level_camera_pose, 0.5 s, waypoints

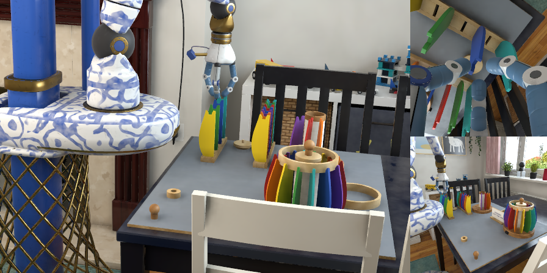R 58 460 1942, -1 100 1, 20 -1 98, 21, tips 0 -18 146, 16 9 147, -15 9 146. Base. Camera 640, 1 29 96, 100 -4 0
R515615735499600501520499598021t500500500i500500500m500500500 B500500500

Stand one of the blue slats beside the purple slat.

R515623735499600501519499598020i499500500
